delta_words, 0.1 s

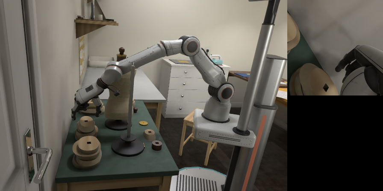R -271 490 1043, -12 95 28, -89 2 -45, 69, tips 21 5 177, 21 128 178, 9 62 105, -14 57 94, -30 55 85. Base. Camera 608, 3 32 95, 100 -8 0

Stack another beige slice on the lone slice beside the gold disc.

R down 6 open 1t500500500i500500500m500500500r500500500l500500500 B500500500
